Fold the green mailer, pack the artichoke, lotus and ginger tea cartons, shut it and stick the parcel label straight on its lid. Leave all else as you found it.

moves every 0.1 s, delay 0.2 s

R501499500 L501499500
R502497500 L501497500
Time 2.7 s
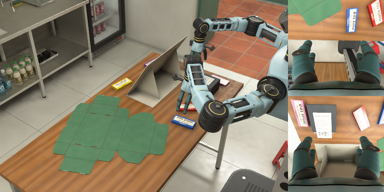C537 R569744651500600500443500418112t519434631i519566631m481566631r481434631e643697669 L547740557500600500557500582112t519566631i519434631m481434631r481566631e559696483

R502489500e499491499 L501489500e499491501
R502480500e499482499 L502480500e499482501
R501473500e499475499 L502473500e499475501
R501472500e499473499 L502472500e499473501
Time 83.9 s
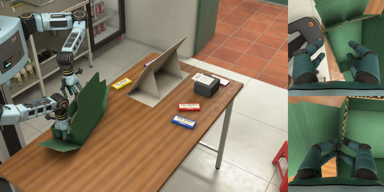C537 R401786547501600501527499596000t519503625i519516628m481508625r481494623e346709497 L404765605509598485577484438059t519538631i519462631m481462631r481538631e404695689

L520494528493521493500
L520493528494522493500
L520493528494522494500
L520493528493522494500
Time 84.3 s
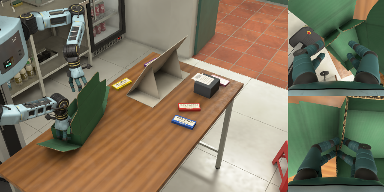C537 R401786547501600500527499596000t519503625i519516628m481508625r481494623e346709497 L411762614512596474556472422059t519538631i519462631m481462631r481538631e396694705

L521493527493522493500e473496529
L521493527493522493500
L520493528494521493500
L519496528493521493500
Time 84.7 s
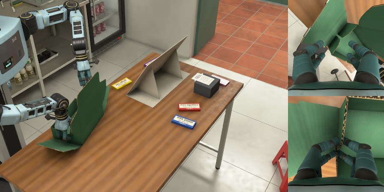C537 R401786547501600500527499596000t519503625i519516628m481508625r481494623e346708498 L418760624510592463531461413059t519538631i519462631m481462631r481538631e386693716

L518498528493522494500
L517502528493522494500
L516505528493522493500
L513510528493522493500
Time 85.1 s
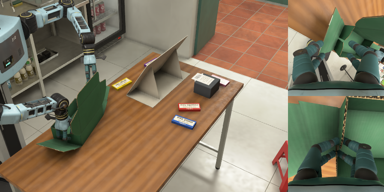C537 R401786547501600501527499596000t519503625i519516628m481507625r481494623e346708498 L425758634506588453504452412059t519538631i519462631m481462631r481538631e379694722

L511515527494522493500
L509521525494520494500
L508527521495517494500
L505534512496512496500
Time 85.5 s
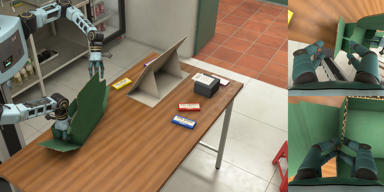C537 R401786547501600501527499596000t519503625i519516628m481507625r481494623e346708498 L430762644499583444477446419059t519538631i519462631m481462631r481538631e376695723

L502536504498507497500
L500527500
hold
L499504499
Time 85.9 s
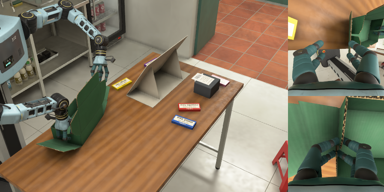C537 R401786547501600500527499596000t519503625i519516628m481507625r481494623e346708498 L431774648495580441464443426059t519538631i519462631m481462631r481538631e378698722

L499500499501500500500
hold
hold
L494497484
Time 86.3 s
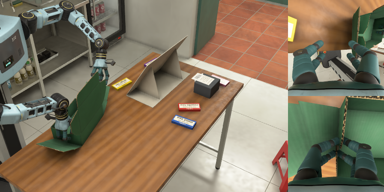C537 R401786547501600500527499596000t519503625i519516628m481508625r481494623e346708498 L431776648495581441464444426059t519538631i519462631m481462631r481538631e379698721

L489494469
L485489458
L484486455e513496491
L484486455
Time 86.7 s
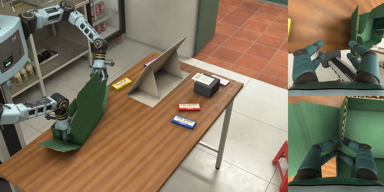C537 R401786547501600500527499596000t519503625i519516628m481508625r481494623e346708498 L429774642495581442464444426059t519538631i519462631m481462631r481538631e381698720

L484487455
L484491455
L484494455
L484499454
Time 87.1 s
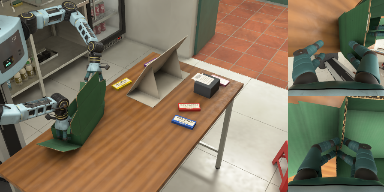C537 R401786547501600500527499596000t519503625i519516628m481508625r481494623e346708498 L424770626495581442464444425059t519538631i519462631m481462631r481538631e386697715

L484505456
L485516460
L487523466r500504501
L491523477r500506501
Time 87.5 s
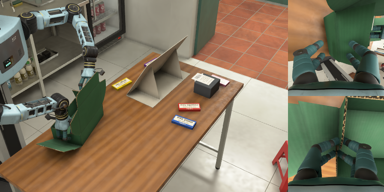C537 R401786547501600500527499596000t518503625i519516628m481507625r481494623e346708498 L418770611494581442464444425059t519538631i519462631m481462631r481534630e394699707

L495517487e508505487
L498509495r500504501
hold
hold
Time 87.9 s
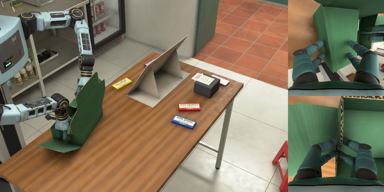C537 R401786547501600501527499596000t518503625i519516628m481507625r481494623e346708498 L416777603494581441464444426059t519538631i519462631m481462631r481539631e397702702

L500501500r500500501
Lr500499500
Lt500494500i500506500m500506500r500502499
L498503499505499498500t500488500i500512500m500512500
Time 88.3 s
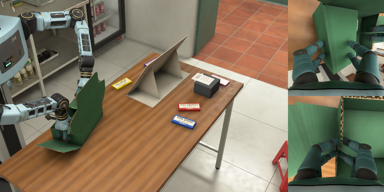C537 R401786547501600501527499596000t518503625i519516628m481507625r481494623e346708498 L416778603494581441464444426059t519538631i519462631m481462631r481541632e397702702

L496505498510498496500t500488500i500512500m500512500
L495506496514497495500t500488500i500499500m500504500
R500504498 L494506495515497495500t500496499i500508498m500508498r500489500
L495507496515497495500i500508498
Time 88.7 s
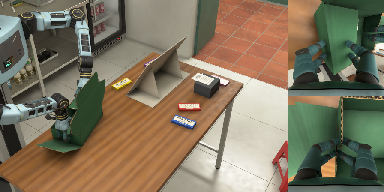C537 R401786547501600500527499596000t518503625i519516628m481507625r481494623e346708498 L415779603497585447464450422043t519529631i519469631m481469631r481543631e399700699

L496507497515497495500t500500499i500510498m500508498
L498507497514497495500i500507499m500506499r500496500
L498507497514497495500m500504500
L499507498514498495500i500504500
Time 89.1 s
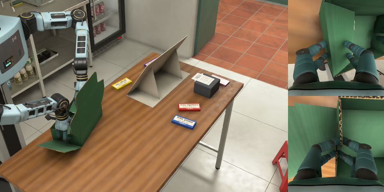C537 R401786547501600500527499596000t518503625i519516628m481508625r481494623e346708498 L414781603504593463464467413038t519526630i519472630m481472630r481535631e403699691

L499508498514498495500
L500507499512498496500r500499500
L500506500511498496500t500499500
L500505501510498496500m500501500e505497479
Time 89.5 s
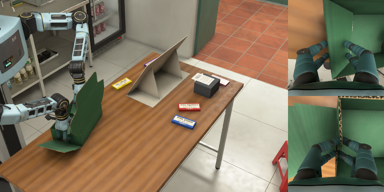C537 R401786546501600501527499596000t518504625i519516628m481508625r481494623e346708498 L414783603511597479465484408036t519526630i519473630m481474630r481534631e406698683

L501505501509498497500t500494499i500507499m500506499r500494499
L501504502508498497500
L501503503506499498500m500506499
L501502503t500494500i500506499m500506499r500495500
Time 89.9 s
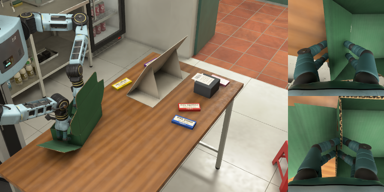C537 R401786546501600501527499596000t518504625i519517628m481508625r481494623e346708498 L415785603515598490467496406032t519524630i519476630m481476630r481532630e407697677

L501501504t500493499i500507499m500507499r500494500
L502501504t500492499i500508499m500508499r500493500
L502500504t500491498i500509498m500509498r500492499
L501500504t500490498i500509498m500509498r500491498
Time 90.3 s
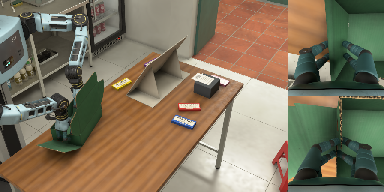C537 R401786546501600501527499596000t518504625i519517628m481508625r481494623e346708498 L415785605517598494467500406024t519521630i519481629m481481629r481527630e408697676

Lt500489497i500510497m500510497r500491497
Lt500488496i500511497m500511496r500491497
L500500501t500487496i500511496m500512496r500490497
Li500513496m500513495r500490497
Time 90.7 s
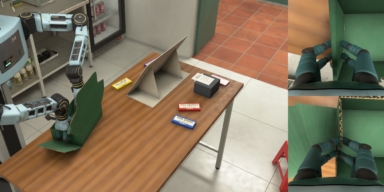C537 R401786546501600501527499596000t518504625i519517628m481508625r481494623e346708498 L415785606516598494467500406016t519517630i519485629m481486629r481521629e407697677

Lt500487495i500514495m500514494r500489497
Lt500486494i500515494m500515493r500488496
Lt500485494i500516493m500516493r500487496
Li500517492m500517492r500486495
Lt500484494i500519492m500519492r500485495
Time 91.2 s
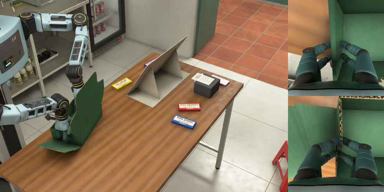C537 R401786546501600501527499596000t518504625i519517628m481508625r481494623e346708498 L416785606517598494467500406014t519516630i519486629m481487629r481520629e407697677

L500501501t500483493i500520491m500520490r500484494
L500501502i500521490r500483493
Lt500482492i500522490m500522489r500482493
Lt500481491i500522489m500523488r500480492
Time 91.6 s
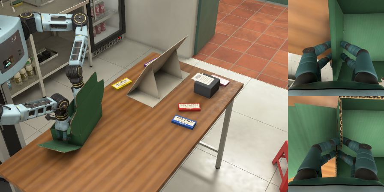C537 R401786546501600501527499596000t518504625i519517628m481508625r481494623e346708498 L416785606517598494467500406014t519516630i519486629m481487629r481519629e407697677

Li500523488m500523487r500479491
Lt500479490i500524487m500524486r500478490
Li500525487m500525486r500477490
Lt500480490i500526486m500526485
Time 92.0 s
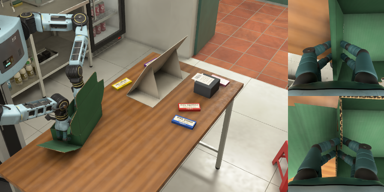C537 R401786546501600501527499596000t518504625i519517628m481508625r481494623e346708498 L416785606517598494467500406013t519515629i519487629m481488629r481518629e407697678

Lt500482491i500525486m500525485
Lt500481491i500526485m500526484r500482492
Li500527484m500527483r500481491
L500499499t500480490i500528483m500528482r500480490
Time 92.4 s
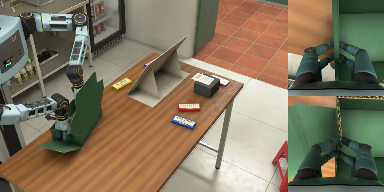C537 R401786546501600501527499596000t518504625i519517628m481508625r481494623e346708498 L416786606516598494467500406003t519510627i519491628m481492627r481512627e407697678

Lt500479489i500529482m500529481r500479489
L500500498t500478488i500530481m500529480r500477488
Lt500478487i500531479m500530478r500477487
Lt500477487i500532478m500531477r500476486
Lt500477486i500532477m500532476r500475485
hold
Lt500481490i500527483m500527482r500482491
L500502499t500487494i500519490m500520489r500490496
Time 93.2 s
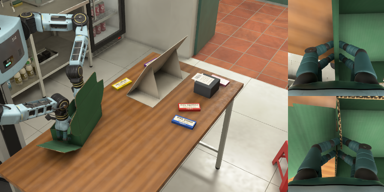C537 R401786546501600501527499596000t518504625i519517628m481508625r481494624e346708498 L416785606516598494467500406003t519510628i519491628m481492628r481511627e407697677

L500504499t500491497i500513494m500514493r500497499
L500506499t500494498i500509496m500510495r500501501
L500508499t500495499i500506498m500507497r500503502
L500508498t500496499i500504499m500505498r500505502
L500508498t500497499i500502499m500503499
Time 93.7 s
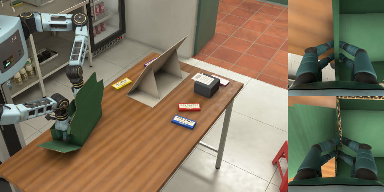C537 R401786546501600501527499596000t518504625i519517628m481508625r481494624e346708498 L416786606517598494467500406004t519511629i519490629m481492628r481514629e407697677

Lt500497499i500501500m500502500r500500499
Li500501500m500502500r500499499
Li500501500r500499499
Lt500498500m500502499r500501500
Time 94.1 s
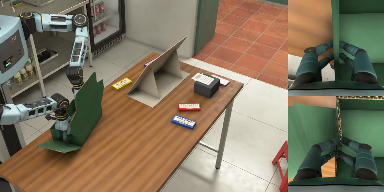C537 R401786546501600501527499596000t518504625i519517628m481508625r481494624e346708498 L416787606517598494467500406006t519511629i519488630m481490629r481516629e407698677

Lt500499500
Rt500499501i500490497m500492497r500507497 Lt500492497i500512495m500513494r500491497
R500502499t500499500i500500501m500501500r500501500 Lt500483491i500526485m500526484r500476488
R500501499t500498500i500502500m500502500r500498500 Lt500476485i500535475m500535474r500467479
R500500499t500498499i500505500m500504500r500496500 Lt500476485r500471481
R500497500t500483502i500512500m500512502r500486503
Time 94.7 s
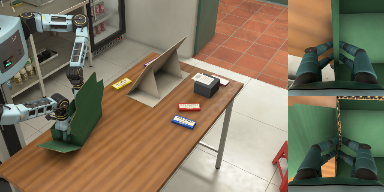C537 R401786546500600500527499596000t518501626i519518629m481510625r481493624e346708498 L416788606517598494467500406003t519509629i519490629m481491628r481511627e407698677

R499492500t500465504i500527501m500531505r500467506
R499480500t500466504i500522502m500527505r500471506
R499465499t500477503i500512502m500517504r500482504
R496456491503500499500i500500501m500506501 L498501501
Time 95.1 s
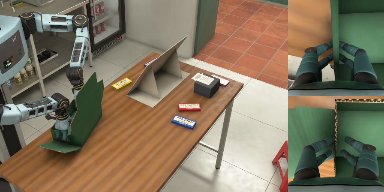C537 R401783546500600500527500596049t518472630i519537630m481531630r481469630e346707497 L416788606516598494467500406003t519509628i519490629m481492628r481511627e407698677

R491456478507500498500r500498501
R485464462513501497500t501498500i500498500m500501500 L498502501
R480474448517501496500
R477481440520501495500
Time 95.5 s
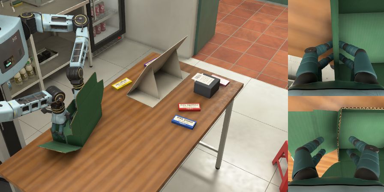C537 R399769540503600508527492596059t518463631i519538631m481537631r481462631e336701490 L416788606517598494467500406003t519509628i519490629m481492628r481511627e407698677

R476485436521500494500
R476492436521501494500 L499502501
R478504438521501494500
R481519445519501494500
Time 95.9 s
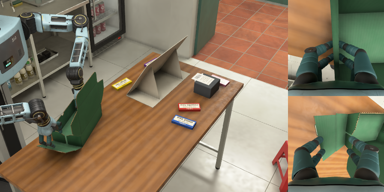C537 R391763519509594532526466590060t519462631i519538631m481538631r481462631e312698484 L416788606517598494467500405003t519509628i519490629m481492628r481511627e407698677

R485534455517501494500 Lt500478486i500533476r500471480
R490540470513500496500
R495538486508500497500e510510501
R498528497
